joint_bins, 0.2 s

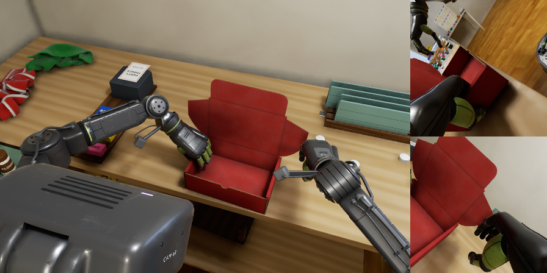R joints 64 53 -57 114 44 -63 43, 551 -186 945, 31 9 -95, 91 26 32, 35, tips 15 22 124, 21 71 125, 4 72 125, -12 72 121, -28 74 109. L joints 76 34 -81 68 116 -65 -83, 557 118 829, 20 -9 -98, 23 97 -5, 3, tips 15 -38 123, 20 -58 125, 4 -55 124, -12 -53 120, -27 -55 109. Torso joints 340. Base. Camera -55 -166 1618, 65 27 -71, 36 -93 -2

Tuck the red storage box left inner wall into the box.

128 130 129 131 128 127 129 92 128 128 128 128 128 128 128 128 128 128 128 128 128 128 128 128 130 128 132 127 129 130 0 128 128 128 128 128 128 128 128 128 128 128 128 128 128 128 128 156 132 132
